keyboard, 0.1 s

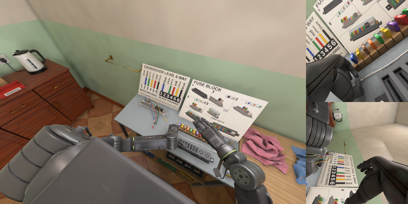R 233 457 212, 11 63 77, -70 -50 51, 81, tips 13 -10 103, 18 89 104, 3 90 105, -11 90 102, -24 88 86. L 152 691 301, 7 98 18, -36 19 -91, 0, tips 15 -30 90, 15 -49 91, 5 -36 62, -9 -34 55, -18 -33 50. Base. Head 29 50. Camera 700, 0 77 64, 100 0 0

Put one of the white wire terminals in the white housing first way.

L> f1
